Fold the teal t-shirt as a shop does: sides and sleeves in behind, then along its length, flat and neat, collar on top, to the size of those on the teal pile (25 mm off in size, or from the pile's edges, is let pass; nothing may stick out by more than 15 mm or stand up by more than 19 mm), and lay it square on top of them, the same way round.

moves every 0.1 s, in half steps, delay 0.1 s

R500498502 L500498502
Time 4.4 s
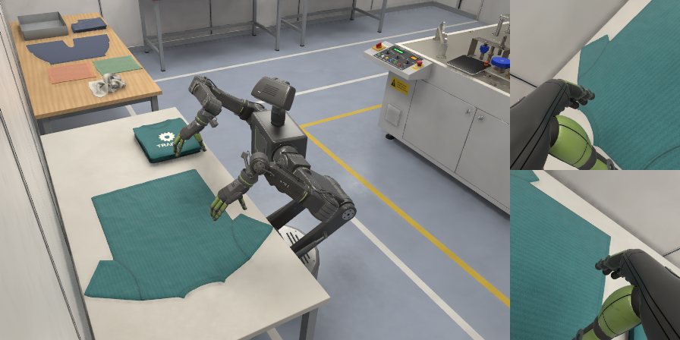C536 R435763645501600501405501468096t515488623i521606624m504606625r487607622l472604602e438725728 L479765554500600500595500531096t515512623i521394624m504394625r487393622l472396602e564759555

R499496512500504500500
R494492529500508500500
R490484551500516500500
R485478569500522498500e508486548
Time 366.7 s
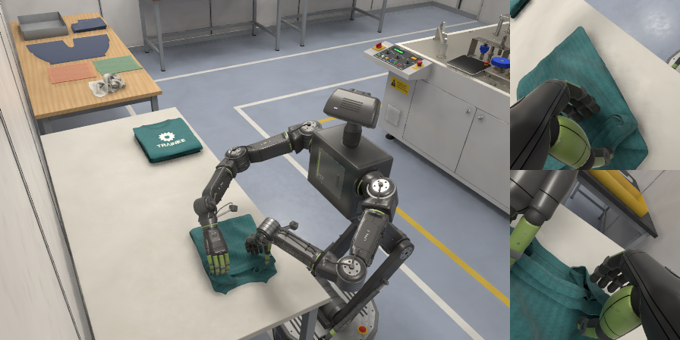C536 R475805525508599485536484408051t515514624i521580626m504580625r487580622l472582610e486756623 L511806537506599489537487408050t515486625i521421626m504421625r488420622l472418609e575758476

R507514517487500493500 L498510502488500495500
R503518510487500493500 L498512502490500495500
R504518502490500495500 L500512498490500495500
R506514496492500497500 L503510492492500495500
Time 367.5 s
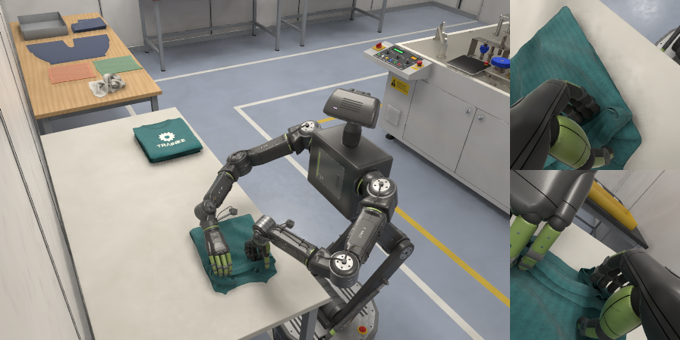C536 R478810525515595472535468412051t515514624i521580626m504580625r487580622l472582610e488765628 L512810534513596476535473410050t515486625i521421626m504421625r488420622l472418609e571756478

R510496479t501501500 L509496481
R508492479 L507494485
R509492483 L507494489
R507492489 L506494494
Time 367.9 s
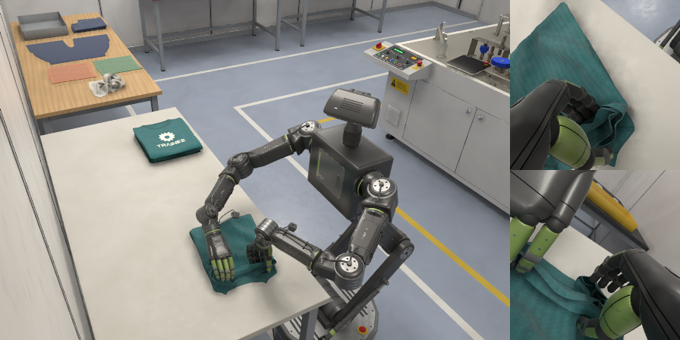C536 R480809520515595472535468412050t515514624i521580626m504580625r487580622l472582610e488764623 L514809530513596476535473410050t515486625i521421626m504421625r488420622l472418609e574756476

L502496498
hold
hold
hold
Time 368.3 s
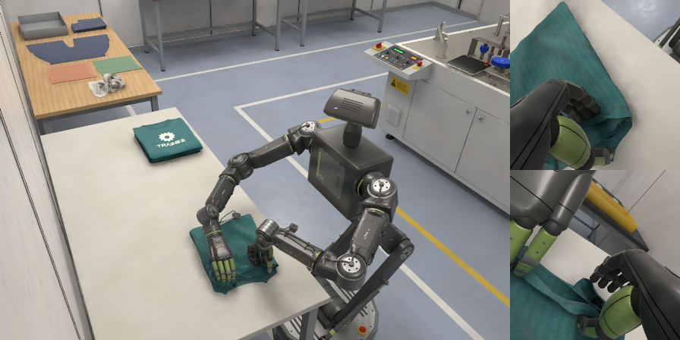C536 R481809518515595472535468412050t515515624i521580626m504580625r487580622l472582610e489764622 L514809529513596476535473410050t515486625i521421626m504421625r488420622l472418609e575756475

L502498502
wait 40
R504496494 L504496496
R507496487 L505496490
R510496479 L509496483
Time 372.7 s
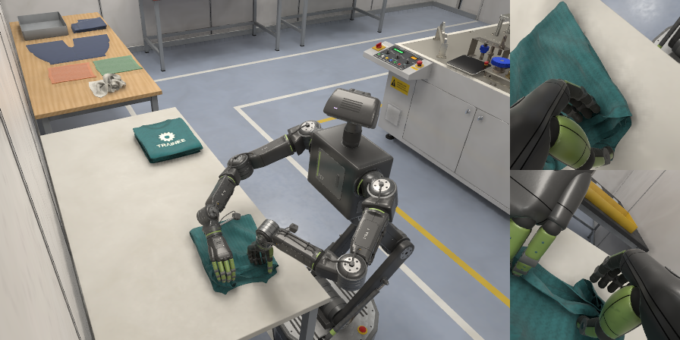C536 R481809517515595472535468412050t515515624i521580626m504580625r487580622l472582610e489764621 L514809528513596476535473411050t515486625i521421626m504421625r488420622l472418609e575756475

R510496473500502502500 L512496477
R512496471 L512496475
R514498471 L512498475
R514498471 L512498475
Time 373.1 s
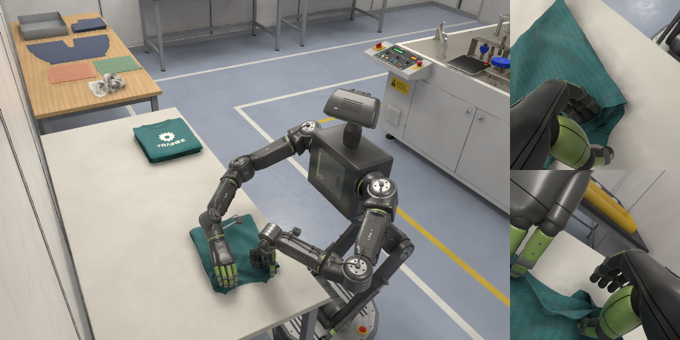C536 R483808511514595472535468412050t515515624i521580626m504580625r487580622l472582610e490763616 L517808523513596476535473410050t515486625i521421626m504421625r488420622l472418609e579755473

R514498473502500502500 L512498475502500502500
R514500473504500502500 L512500473
R514500471504500502500 L512500473502500502500
R514498471504500504500 L512498473504500502500
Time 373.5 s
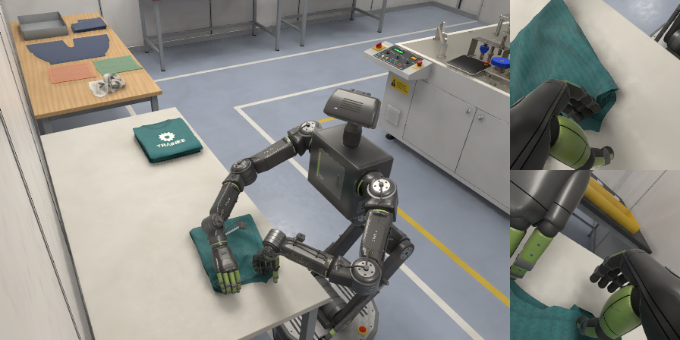C536 R486809504514595474535470411050t515515624i521580626m504580625r487580622l472582610e492762609 L519809517512597477536475410050t515486625i521421626m504421625r488420622l472418609e584755471

R514496471506500506500 L512496473506500504500
R514494473510500505500 L512496473506500504500
R514492473512500505500 L514494473508500503500
R512486477513500507500e519464454 L512486477510500505500e529490490
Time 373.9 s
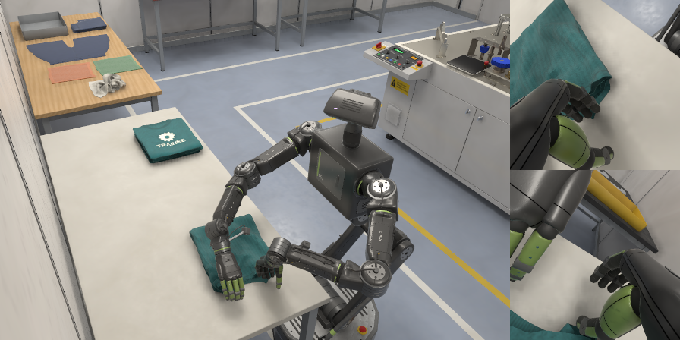C536 R489808498511597480536478409050t515515624i521580626m504580625r487580622l472582610e496758600 L522808510509598482536480409050t515486625i521421626m504421625r488420622l472418609e591755469

R511478483515502509500e515460459 L511478483513502507500
R507472487515502509500e517460461 L509472487513502507500
R507472489513500507500 L507472491512500505500
R506474494510500505500 L506474494510500505500
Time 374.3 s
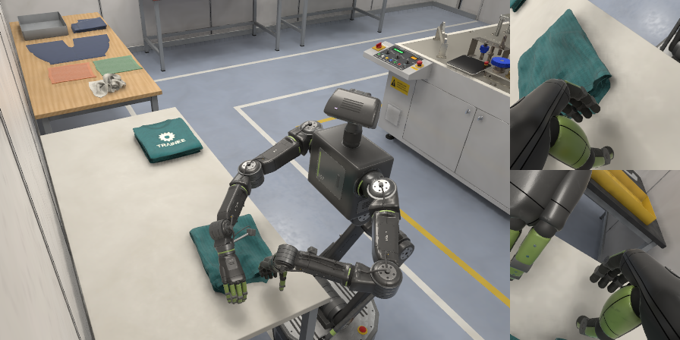C536 R491804494504599491536490407050t515515624i521580626m504580625r487580622l472582610e500750592 L524804506504600491537490407050t515486625i521421626m504421625r488420622l472418609e598753467

R504480498508500503500 L504480498506500504500
R504486500 L502488500
R502494504
L500498502500500500500
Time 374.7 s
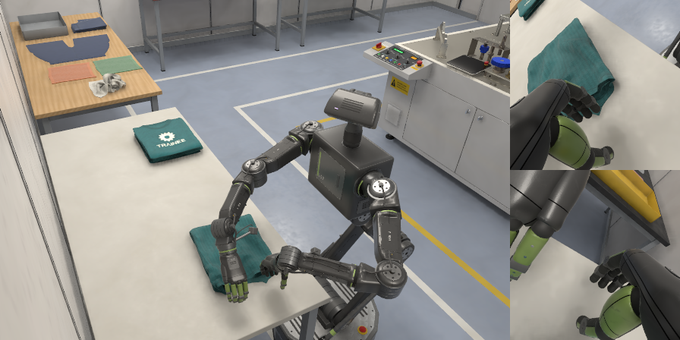C536 R491801493502600496537495407050t515515624i521580626m504580625r487580622l472582610e502746587 L524801506502600495537495407050t515486625i521421626m504421625r488420622l472418609e601752466

hold
L500498504
R497496514500500502500 L497496516
R490492529502498502500 L494494531502500502500
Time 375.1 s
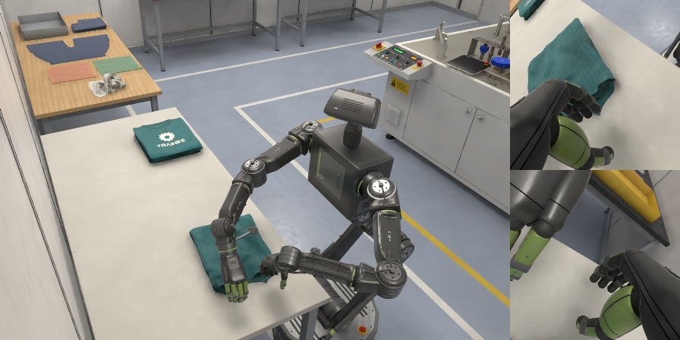C536 R491801493502600496537495407050t515515624i521580626m504580625r487580622l472582610e502746587 L524801506502600496537495407050t515486625i521421626m504421625r488420622l472418609e600752466

R479490546504498502500 L488492547504498502500
R476490556504498502500 L482494558504498502500
R474494560504500502500 L481496564504500502500
R475496562502500502500 L481498564504500502500
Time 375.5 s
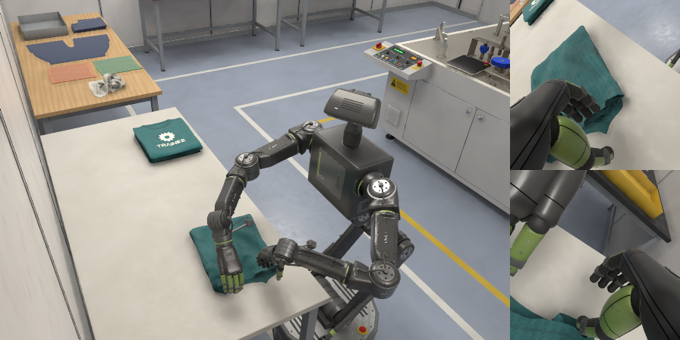C536 R486800503500600499538499408050t515515624i521580626m504580625r487580622l472582610e495745595 L520800516501600498538498407050t515486625i521421626m504421625r488420622l472418609e596754467

R475498562 L481500564502498502500
R474500560 L479500564
R474502560502500500500 L479502564e453504518
R474506560 L479506562e453504520
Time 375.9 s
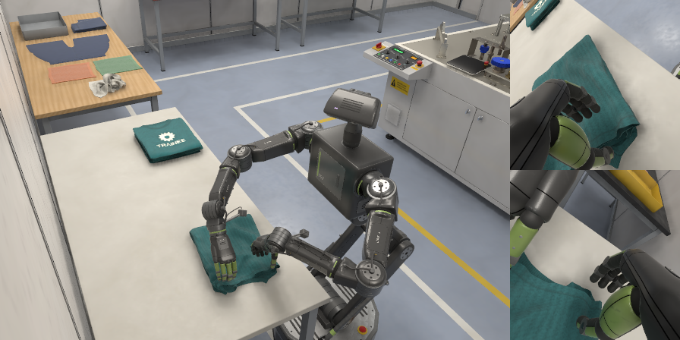C536 R480800516500600499538499408050t515515624i521580626m504580625r487580622l472582610e488744608 L516800530500600500538500408050t515486625i521421626m504421625r488420622l472418609e588756470

R474510560 L481510562e455510521
R478518556 L482518559
R483532545 L486532547
R488544533498500500500 L489544535
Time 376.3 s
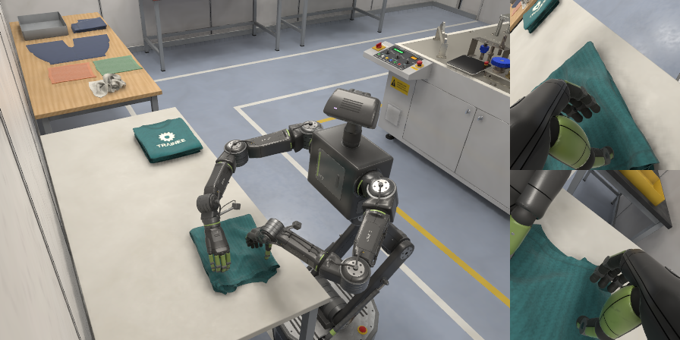C536 R474804528500600500538500407050t515515624i521580626m504580625r487580622l472582610e485746620 L511804543500600500538500408050t515486625i521421626m504421625r488420622l472418609e578758474

R493544519 L493542519
R498534506498500498500 L498534506
R500516502 L502518502
hold
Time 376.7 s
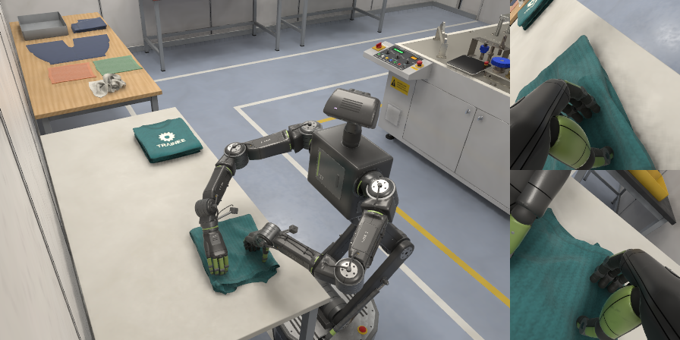C536 R473813531501600498538498407050t516515624i521580626m504580625r487580622l472582610e485751623 L510813546500600500538500408050t515486625i521421626m504421625r488420622l472418609e575763478

R502500502t499499500
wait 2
L502500500
hold
R502502502 L502502500
hold
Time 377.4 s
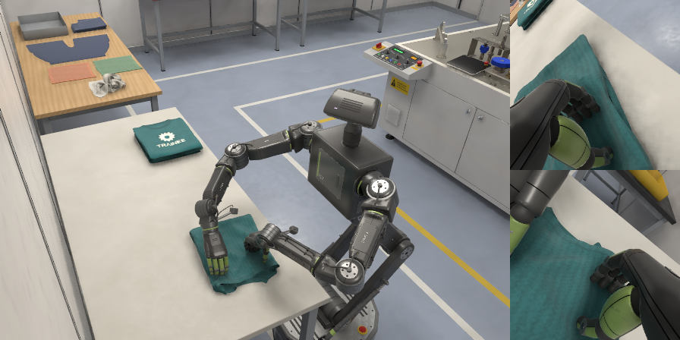C536 R473813531501600498538498407050t515514624i521580626m504579625r487580622l472582610e485751623 L510813546500600500538500408050t515486625i521421626m504421625r488420622l472418609e576763478

L500502502
L500502502
R502502500
Li499500499m499499500
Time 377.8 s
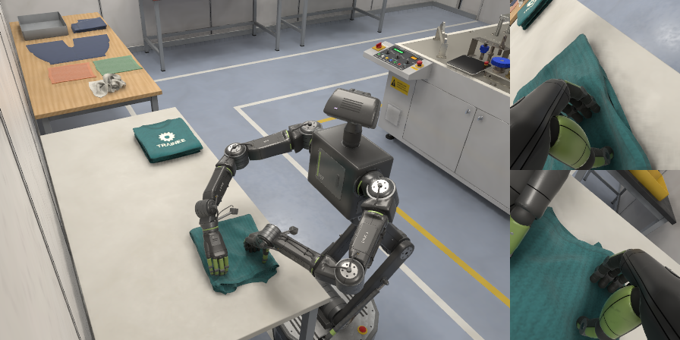C536 R473813531501600498538498407050t515514624i521580626m504579625r487580622l472582610e485752623 L510813546500600500538500408050t515486625i521421626m504421625r488420622l472418609e576764478

R502502502 L502502500
hold
hold
Rt499500500r501501500
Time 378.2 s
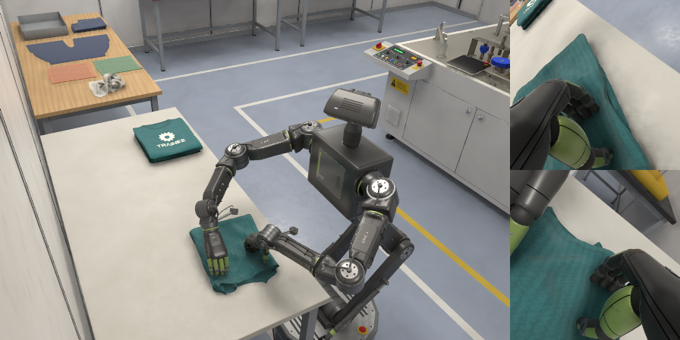C536 R473813531500600498538498407051t515514624i521580626m504579625r488580622l472582610e485752623 L510814546500600500538500408051t515486625i520420625m503420625r488420622l472418609e576764478

Li501501501m500500501
Rt499501500
R500504502i500499499 L500502502m501500501
Lt500499499
R502502502r499500500
L502502500m500499500
Ri500500501
B500501500
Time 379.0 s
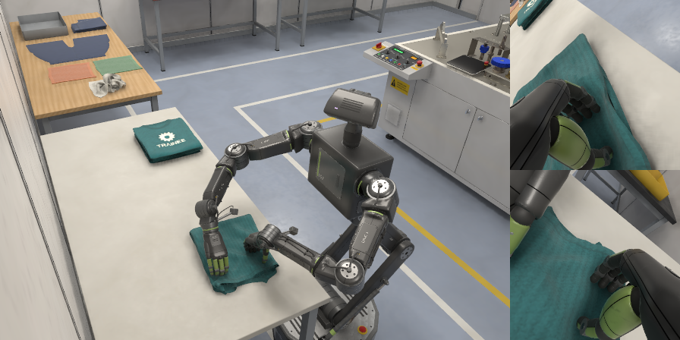C536 R473813531500600498538498407050t515514624i521579625m504579625r487580622l472582610e485752623 L510814546500600500538500408050t515486624i521421626m504421626r488420622l472418609e576764478

Lt500500501m500499500 B500502500
Rm501500500 B500503500
B500504500
Rt500501501 Li499501499 B500506500
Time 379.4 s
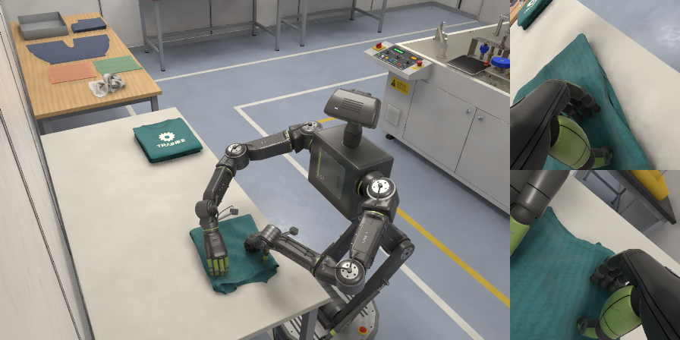C536 R473813530500600498538498407050t515514624i521579626m504579625r487580622l472582610e485752622 L510814546500600500538500408050t515485624i521420626m504420625r488420622l472418609e576764477

Ri500501500 B500506500
Lm500501500 B500507500
Rt501502500m499501501 Lt501501500i500501500 B500507500
Lt501502500 B500508500
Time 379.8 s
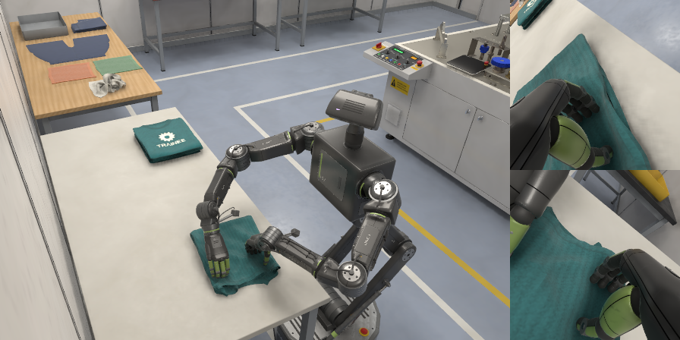C536 R474813528500600498538498407051t514513625i521579626m505579625r487580622l472582610e486752620 L511814543500600500538500408050t515485625i520421625m504420625r488420622l472418609e577764475

B500509500
Rt501502499i500501500 B500509500
Rm500501500 B500509500
Rt500502499i500501500 Li501501501m500502500 B500510501
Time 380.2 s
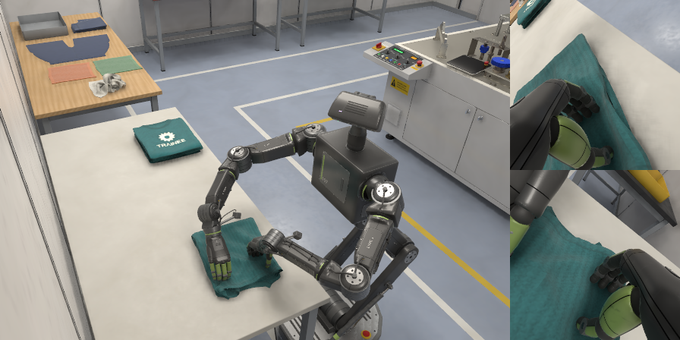C536 R476813525500600498538498407050t515514625i521579626m504579626r487580622l472582610e488752617 L513814540500600500538500408050t515485624i521421625m504420625r488420622l472418609e579764472

Ri500501500 Lt500502500 B500511500
Rt500502500 B500511500
Rm500501500 B500510500
B500510500
